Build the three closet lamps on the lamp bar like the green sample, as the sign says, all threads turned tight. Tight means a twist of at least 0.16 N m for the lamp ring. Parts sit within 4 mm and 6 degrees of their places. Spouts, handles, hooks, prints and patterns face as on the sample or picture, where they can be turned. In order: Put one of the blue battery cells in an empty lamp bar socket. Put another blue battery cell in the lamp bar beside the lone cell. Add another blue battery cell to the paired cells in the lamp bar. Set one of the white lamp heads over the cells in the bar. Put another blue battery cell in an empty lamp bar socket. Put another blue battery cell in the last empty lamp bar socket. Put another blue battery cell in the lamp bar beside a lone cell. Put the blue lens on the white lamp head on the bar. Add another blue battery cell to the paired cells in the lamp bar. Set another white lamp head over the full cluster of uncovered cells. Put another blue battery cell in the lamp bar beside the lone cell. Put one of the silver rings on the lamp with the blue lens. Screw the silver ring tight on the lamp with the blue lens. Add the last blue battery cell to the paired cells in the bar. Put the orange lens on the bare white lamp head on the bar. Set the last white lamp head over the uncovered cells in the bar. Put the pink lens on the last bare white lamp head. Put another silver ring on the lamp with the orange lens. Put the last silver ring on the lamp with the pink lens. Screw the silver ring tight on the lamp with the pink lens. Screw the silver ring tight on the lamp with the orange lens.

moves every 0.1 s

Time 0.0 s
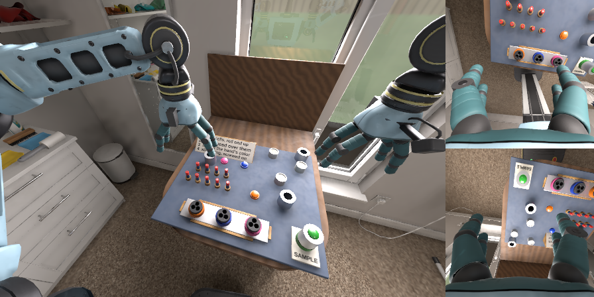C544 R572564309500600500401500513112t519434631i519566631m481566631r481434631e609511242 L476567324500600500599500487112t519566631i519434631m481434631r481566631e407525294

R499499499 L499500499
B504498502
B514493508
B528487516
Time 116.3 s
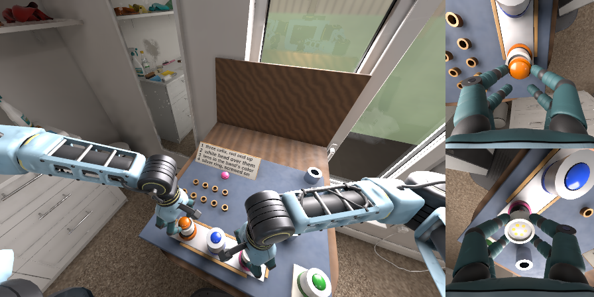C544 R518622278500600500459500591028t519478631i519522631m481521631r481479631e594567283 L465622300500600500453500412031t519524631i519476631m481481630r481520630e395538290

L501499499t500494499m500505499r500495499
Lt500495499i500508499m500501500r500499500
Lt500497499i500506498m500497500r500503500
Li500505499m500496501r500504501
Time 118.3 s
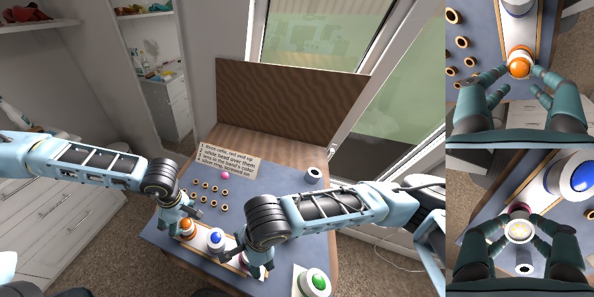C544 R518626278500600500459501591028t519478631i519522631m481521631r481479631e594569283 L466624300500600500458500409040t519528631i519472631m481475631r481526631e395542291

R500515499 L506476509500495500500t500508500i500494500r500508500
R501510499 L515476526500487500500t500504500m500494500
L525484543500477500500
L533500556500467500500e540495529
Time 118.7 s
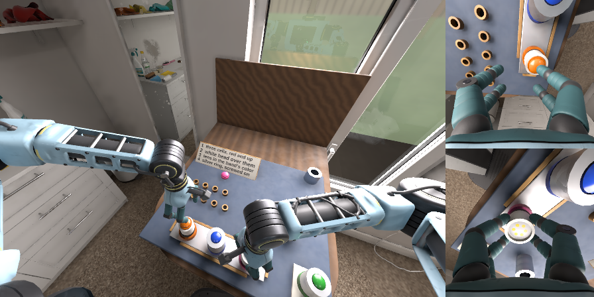C544 R518629278500600500459500591028t519478631i519522631m481521631r481479631e594571283 L471618309500600500474500404050t519534631i519467631m481468631r481532630e398539293

L537513561500461500500e548502532
L538522562501458500500e552508531
R500499499 L538526562501456500500r500501501
L539528562502456500500
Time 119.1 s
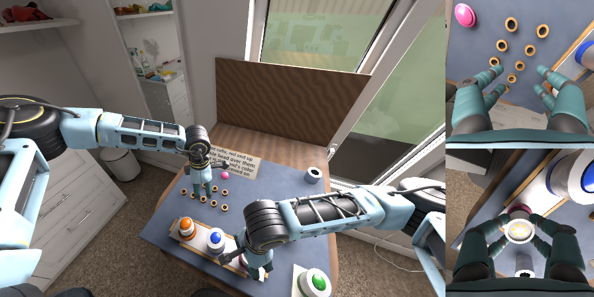C544 R518629278500600500459500591028t519478631i519522631m481521631r481479631e594570282 L483624330499600499521499402050t519534631i519467631m481468631r481533631e414541303

L539528561502456500500
L538526557502456500500
L534523550502459500500
L526517537502468499500
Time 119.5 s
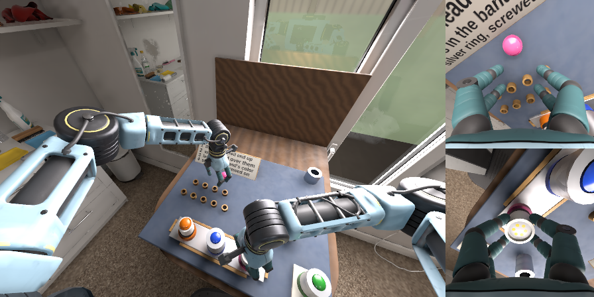C544 R518629278500600500459500591028t519478631i519522631m481521631r481479631e593570282 L495633348499600498564499423050t519534631i519467631m481468631r481533631e433549309

L517512525502480499500
L508506513502490499500
L503503505
hold
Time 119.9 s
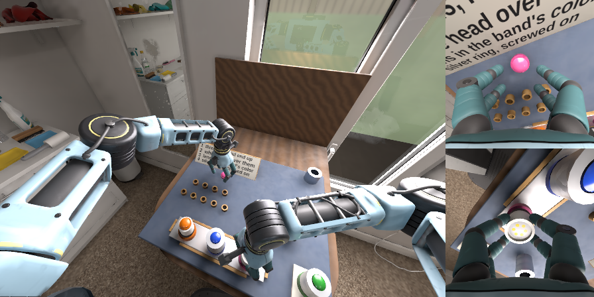C544 R518629277500600500459500591028t519478631i519522631m481521631r481479631e594570282 L498635353500600499573500432050t519534631i519467631m481468631r481533631e441553310

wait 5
L499499499
hold
hold
L498504497t500498500i500504500m500504500r500496500
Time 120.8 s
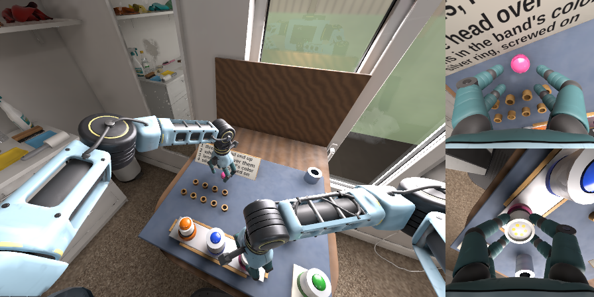C544 R518629278500600500459500591028t519478631i519522631m481521631r481479631e594570282 L498635353500600500573500432050t519534631i519467631m481468631r481533631e441553310

L498508495t500494499i500510498m500509499r500490498
L498514495t500497500i500504500m500504500r500496500
L498517497t500500501i500498500m500498500r500501500
L499516498t500502501
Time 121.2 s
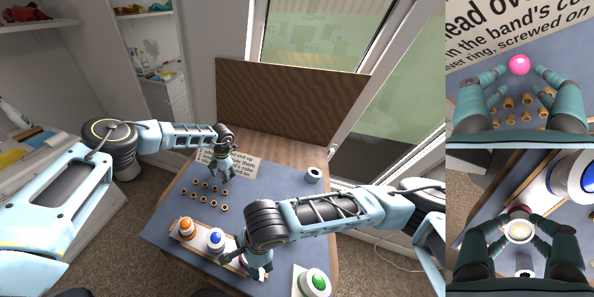C544 R518629278500600500459500591028t519478631i519522631m481521631r481479631e594570282 L497640352500600500573500432044t519531631i519471631m481471631r481529631e441555310

L499512499t500501500
L500506499r500502500
hold
hold
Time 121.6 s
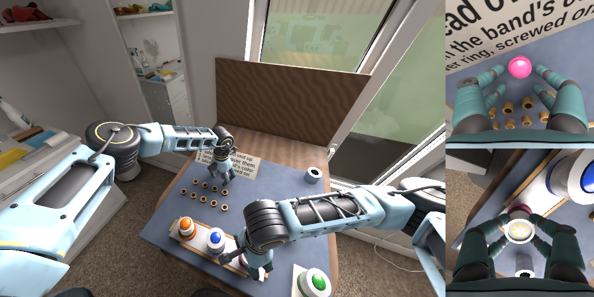C544 R518629278500600500459500591028t519478631i519522631m481521631r481479631e594570282 L497642352500600500573500432046t519531631i519468631m481469631r481530631e441557310

hold
R500499499t500505499i500491498m500493498r500507498 L500501500501502500500t500494500i500506500m500505500r500494500
R500498499t500502499i500497499m500498499r500502499 L500500500501503500500t500498500i500502500m500502500r500497500
R500497499t500499500i500501500m500501500r500499500 L500500501500504500500t500494499i500509499m500509499r500491499
R500496500t500497500i500503500m500503500r500497500 L499501501500505500500t500490498i500515497m500515497r500483496
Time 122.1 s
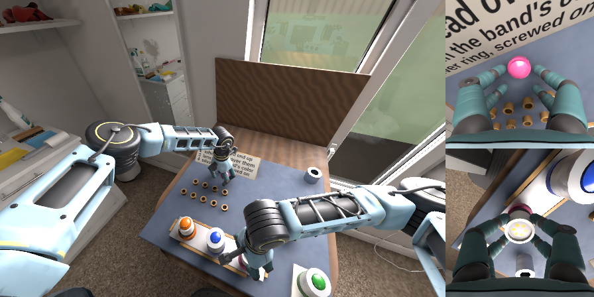C544 R518629278500600500459500591030t519477631i519523631m481522631r481478631e594570283 L497642353500600500572500430040t519528631i519472631m481472631r481529631e441557310

R503487503t500495500i500505500m500505500r500495500 L499501501500505500500t500489497i500517496m500517496r500480495
R509477508500499500500t500482500i500517500m500519500r500481500 L499498499501505500500t500489497i500515495m500514496r500483495
R523474522500494500500t500480500i500519500m500521500r500479500 L500489494t500489497i500516495m500510497r500490497
R539478536500487500500t499486500i500515500m500516500r500484500 L503479486500502500500t500489498r500494499
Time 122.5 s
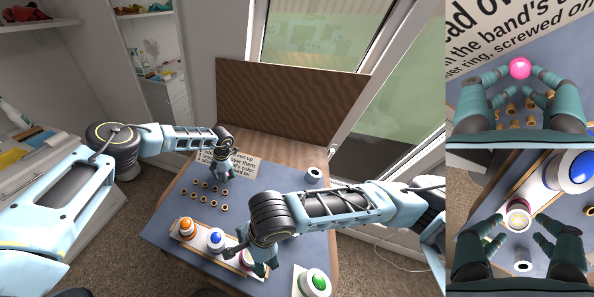C544 R521623280500600500458500591057t519462631i519536632m481535631r481465631e597567281 L498641353500600500568500426030t519523630i519477630m481489627r481510626e441556309

R551488547500478500500 L507471468m500503500r500497500e490473500
R556497552501471500500i500502500 L511470449e488470499
R558503555501466500500 L514474433
R559505556501464500500 L514478425500499501500
